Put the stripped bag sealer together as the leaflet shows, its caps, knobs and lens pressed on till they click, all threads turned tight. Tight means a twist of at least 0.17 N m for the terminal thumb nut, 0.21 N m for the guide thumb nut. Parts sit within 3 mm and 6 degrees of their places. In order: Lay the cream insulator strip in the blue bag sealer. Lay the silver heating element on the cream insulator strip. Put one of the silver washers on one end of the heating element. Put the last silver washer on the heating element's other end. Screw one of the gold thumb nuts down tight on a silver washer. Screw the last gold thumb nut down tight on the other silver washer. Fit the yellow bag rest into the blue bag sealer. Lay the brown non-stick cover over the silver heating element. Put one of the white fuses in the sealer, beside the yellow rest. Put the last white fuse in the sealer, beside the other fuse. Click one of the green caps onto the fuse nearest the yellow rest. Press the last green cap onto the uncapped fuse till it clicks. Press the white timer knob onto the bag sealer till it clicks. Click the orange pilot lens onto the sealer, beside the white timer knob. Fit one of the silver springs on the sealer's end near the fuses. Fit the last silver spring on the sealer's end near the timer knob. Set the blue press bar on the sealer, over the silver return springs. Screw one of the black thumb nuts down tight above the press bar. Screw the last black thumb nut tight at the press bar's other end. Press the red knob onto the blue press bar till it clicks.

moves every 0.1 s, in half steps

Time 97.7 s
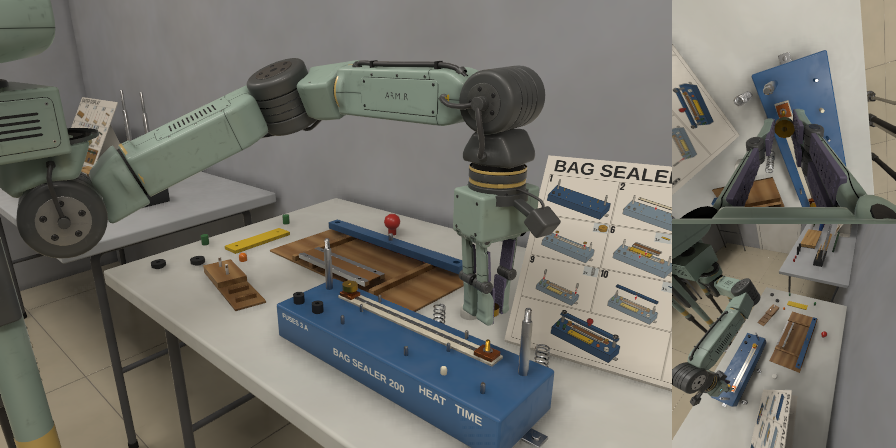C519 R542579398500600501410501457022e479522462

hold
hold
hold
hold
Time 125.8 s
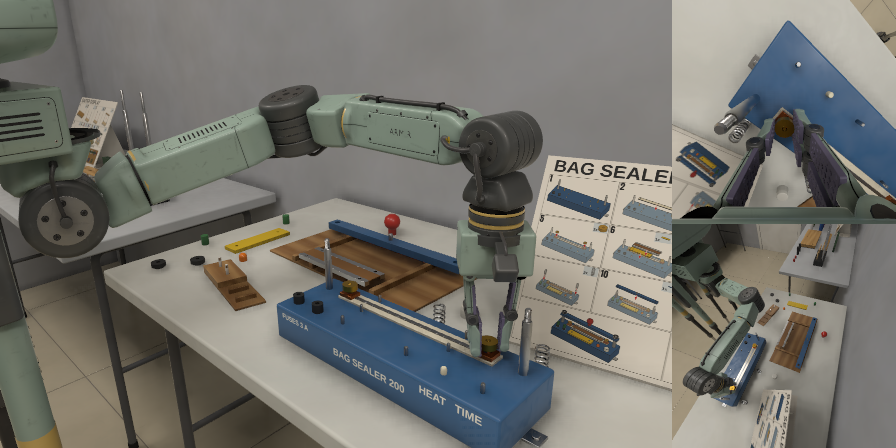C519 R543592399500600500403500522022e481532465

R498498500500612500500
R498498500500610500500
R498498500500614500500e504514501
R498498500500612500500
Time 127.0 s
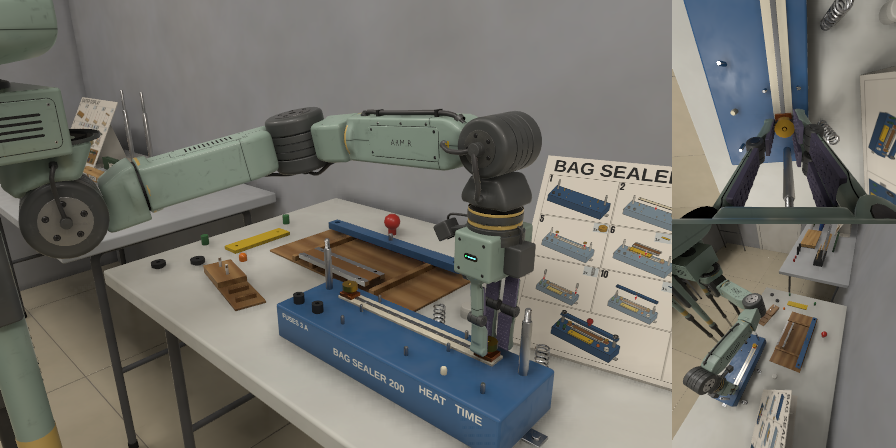C519 R543592399500600500585500553022e482540465

R500498500500610500500
R500498500500610500500e503502497
R500498500500612500500
R500498500500610500500
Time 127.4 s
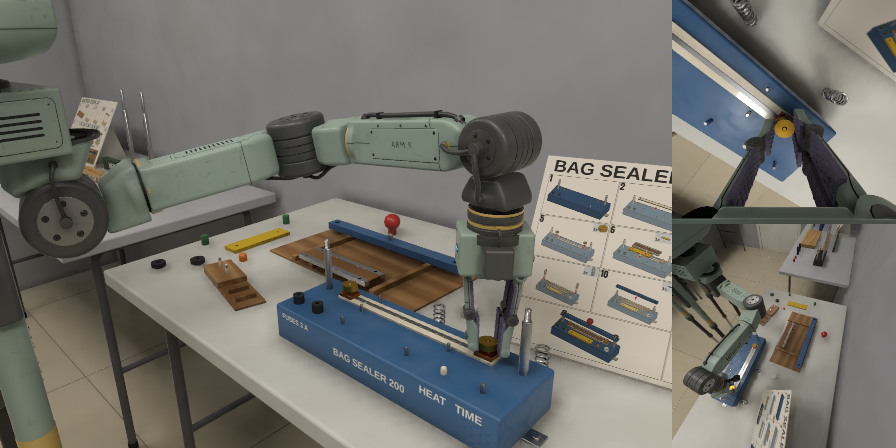C519 R543592399500600500599500488022e483541465

R500498500500610500500e502506498
R500498498500612500500
R500498498500612500500e500500498
R500498498500612500500
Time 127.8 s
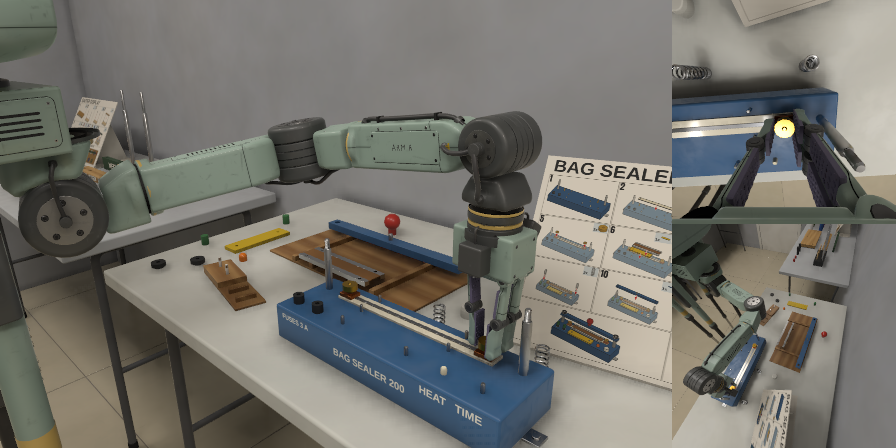C519 R543592399500600500554500416022e483543465

R500498498500610500500
R500498498500610500500e503504497
R500498498500610500500
R498498498500610500500e500502500
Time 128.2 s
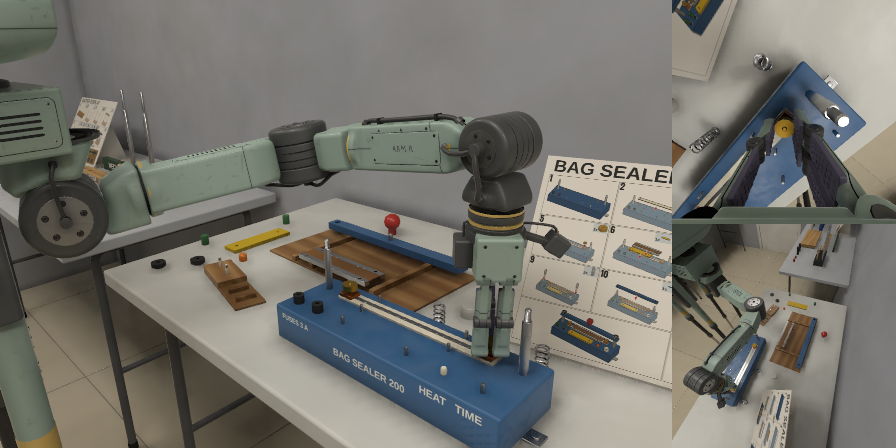C519 R543592399500600500479500402022e483544465

R498498498500606500500
R498498498500566500500
R498498498500528500500
hold
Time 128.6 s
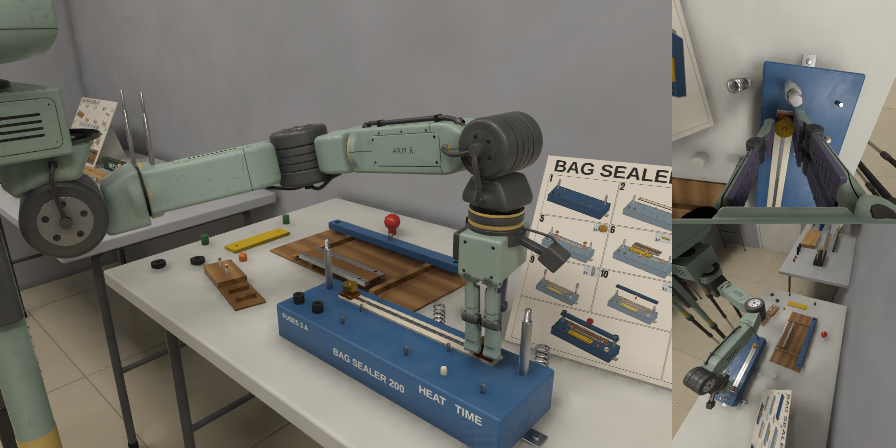C519 R543592399500600500435500424022e483545465

hold
R498498500500500500510
R498498500500500500507
hold
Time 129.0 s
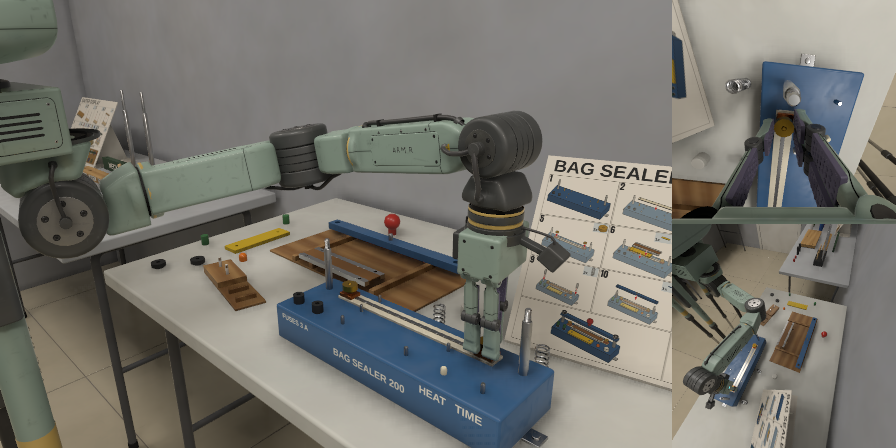C519 R543592399500600500434500425027e483545465

R500500500
R500500500500492500500
R500500500500458500500e500496500
R500500500500420500500
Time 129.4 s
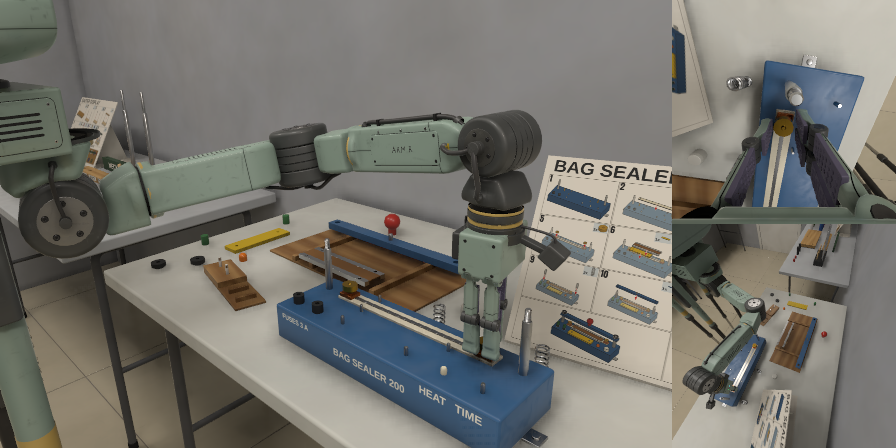C519 R543592399500600500443500418029e483545465

R500500500500398500500e500490498
R500502500500394500500
R500500500500392500500e498490502
R500498500500394500500
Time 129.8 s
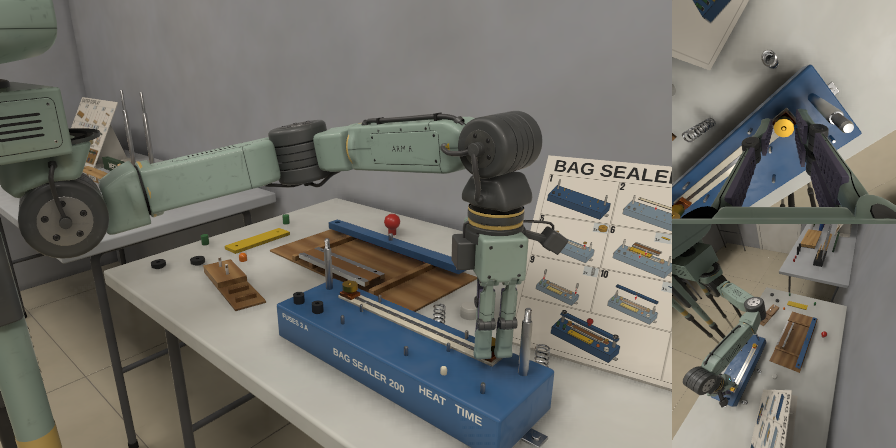C519 R543592399500600500512500401029e483544465

R500498500500392500500
R500500500500394500500e498492502
R500500500500396500500
R500500500500394500500
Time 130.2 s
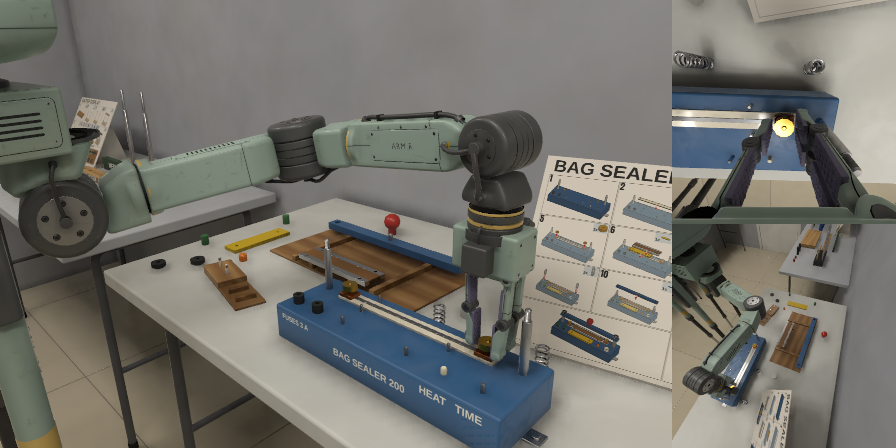C519 R543592399500600500577500436029e483542465

R500500500500394500500e498494502
R500500500500396500500
R500500500500392500500e498488500
R500500500500392500500
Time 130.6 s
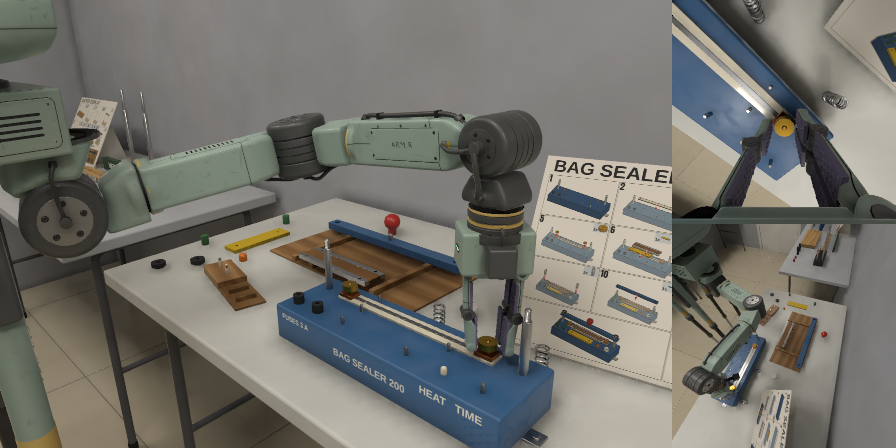C519 R543592399500600500600500506029e483541465

R502500500500394500500e498488500
R500500500500396500500
R500500500500394500500e498492502
R500500500500394500500
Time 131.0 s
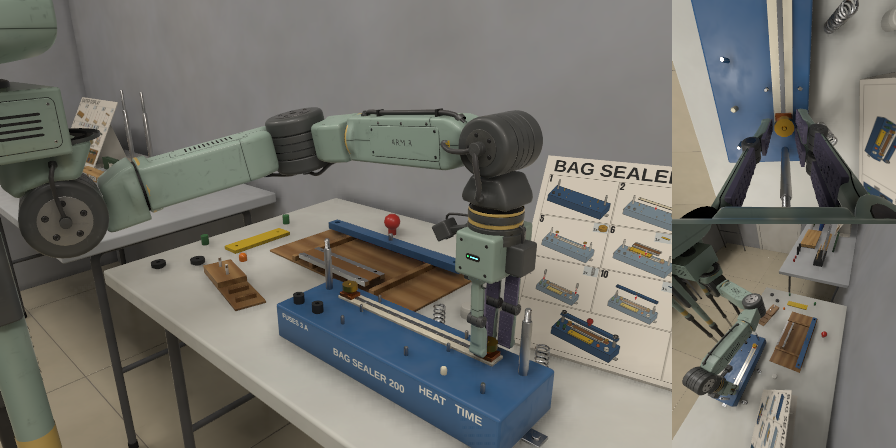C519 R543592399500600500569500572029e482539465

R500500500500394500500e496484501
R500500500500402500500
R500500500500438500500
R500504500500474500500
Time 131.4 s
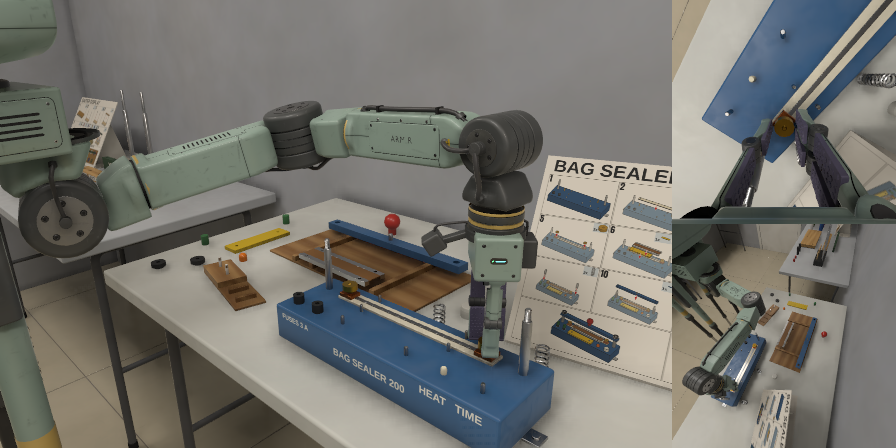C519 R543592399500600500512500599029e482537465

hold
hold
hold
R500500500500502500484
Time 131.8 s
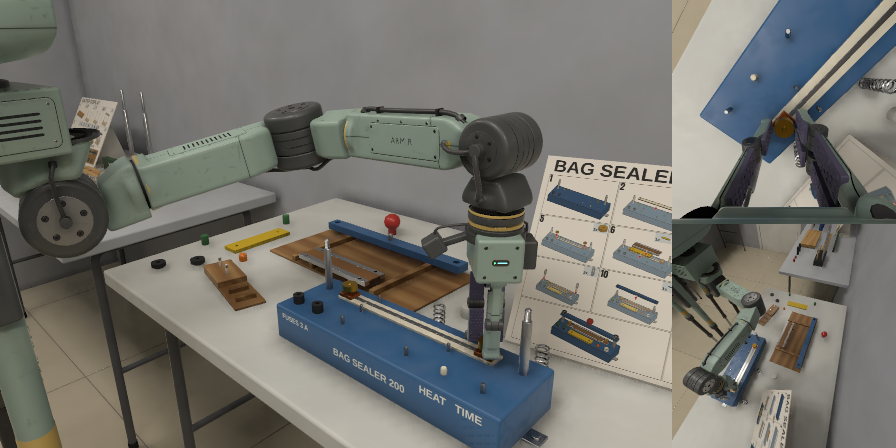C519 R543592399500600500510500600029e482537465

hold
hold
hold
hold
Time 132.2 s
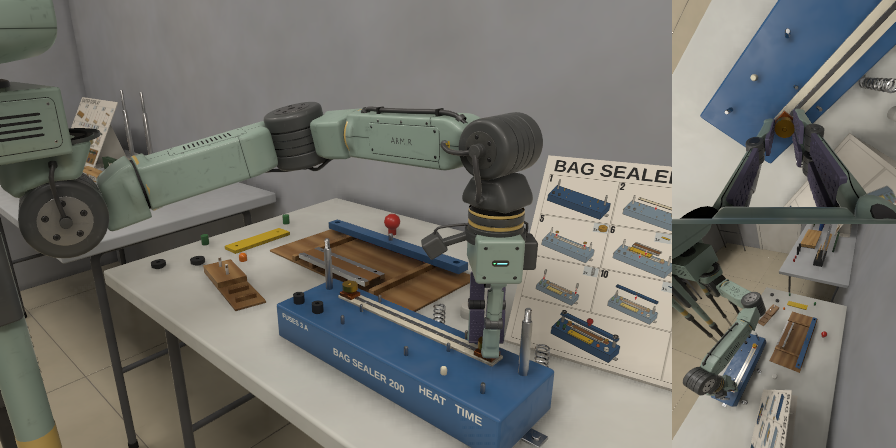C519 R543592399500600500511500599022e482538465

hold
hold
hold
R500500502500524500500
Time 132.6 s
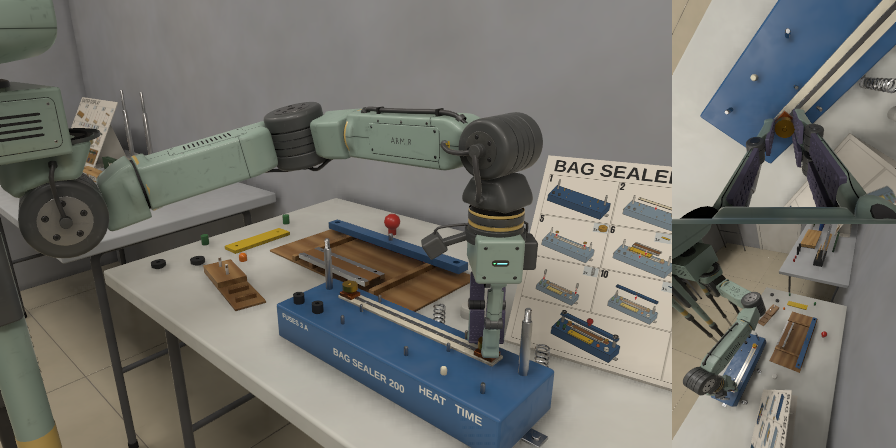C519 R543592399500600500511500599022e482538465

R500500502500566500500e499508504
R500500502500600500500
R500500500500612500500e502506498
R500500500500616500500
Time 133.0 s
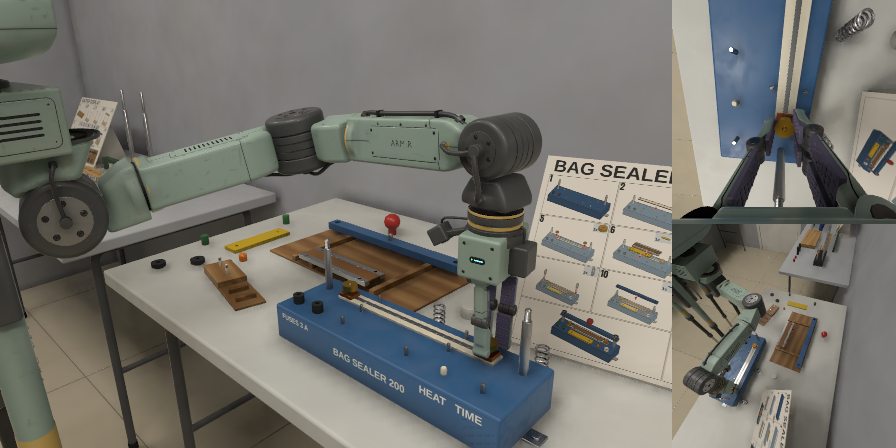C519 R543592399500600500572500569022e482539465

R500500500500614500500e502510500
R500500500500616500500
R500500500500614500500e500506502
R502500500500612500500
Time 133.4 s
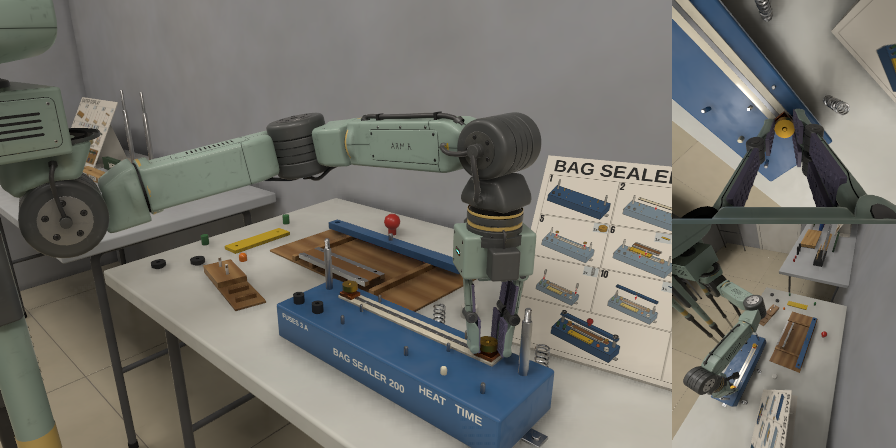C519 R543592399500600500600500496022e483542466

R502500500500614500500e500502500
R502500500500618500500
R500500500500616500500
R500498498500614500500e503506497
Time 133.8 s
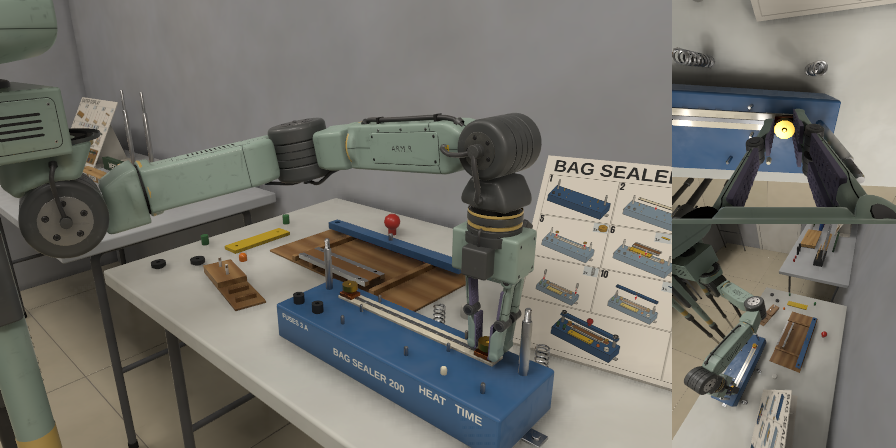C519 R543592399500600500565500424022e483543466

R498498498500616500500
R498498498500592500500
R498498500500550502500
R498496500500518502500
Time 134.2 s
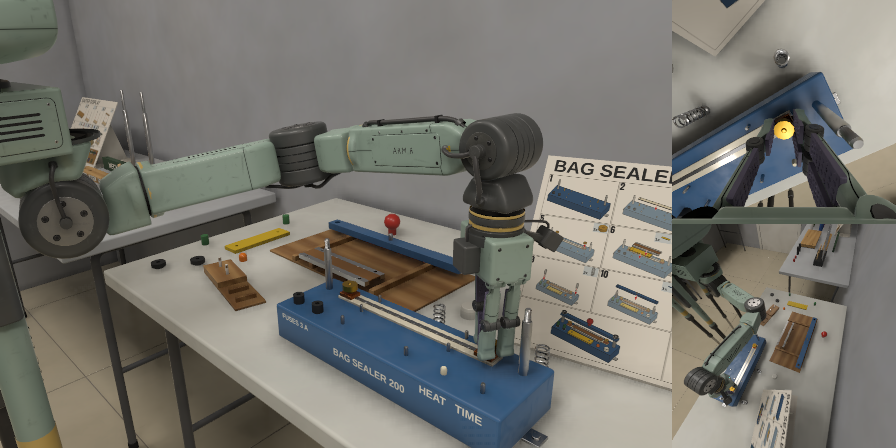C519 R543592399500600500521500402022e483545465

hold
hold
R496496499500502500510
R496496499500502500507
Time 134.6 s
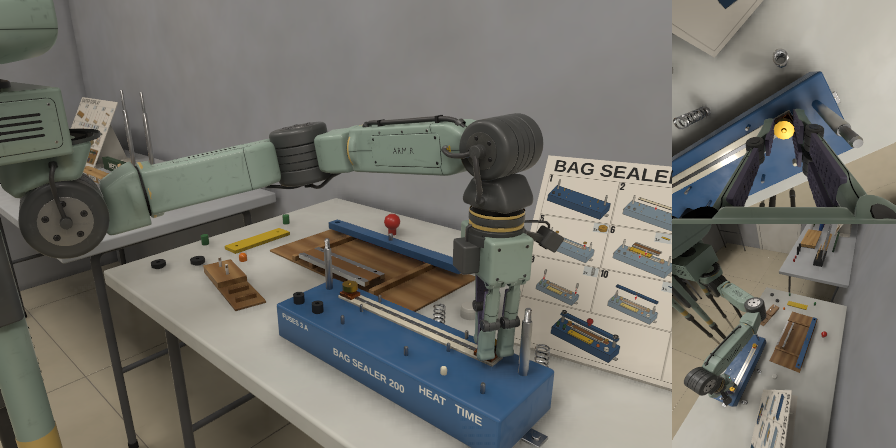C519 R543592399500600500520500402024e483545465

hold
R500500500
R500490500e498486500
R500470502
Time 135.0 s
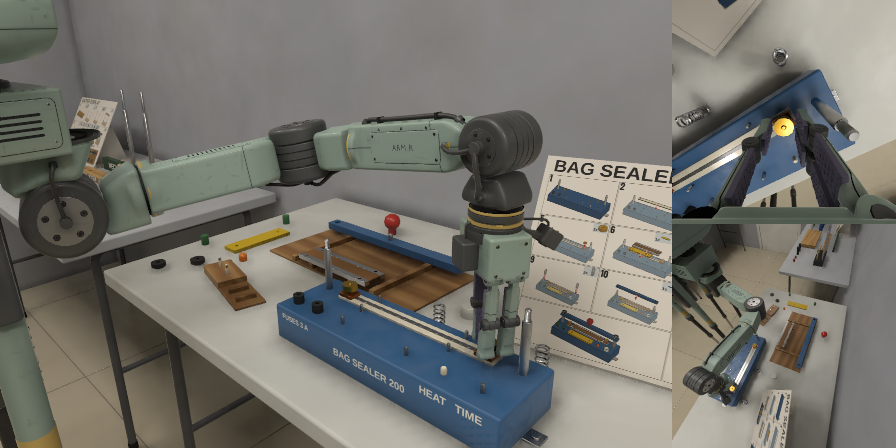C519 R543591399500600500519500402029e483544465

R489450520500498500537
R472442545500496500500
R455452572500492500500e462478569
R444474588500490500500e448482587
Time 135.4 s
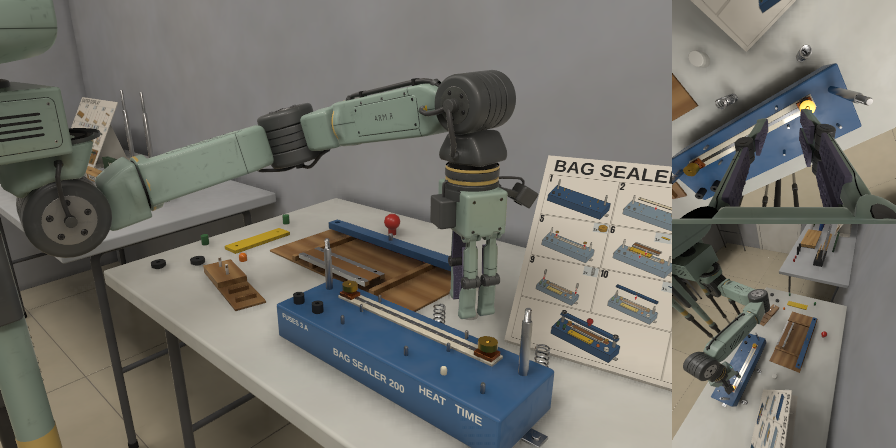C519 R536580409501600500523500403045e479539473

R440496595500490500500e432474595
R439506599500490502500e427476590
R439506599500488502500e426492584
R437506599500488502500e423504579
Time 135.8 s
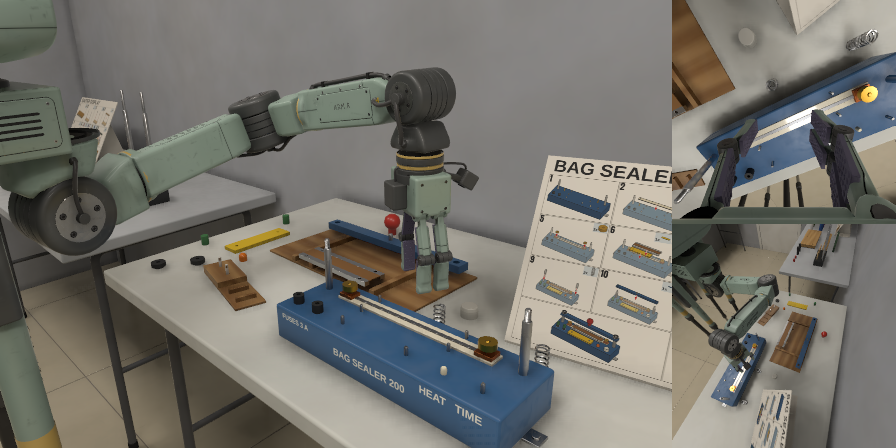C519 R524581429501600500530499405066e464535492

R438506597502490502500e420506572
R438506597502490502500e418506566
R438506597500490502500e412512562
R437506601500490502500e407516559
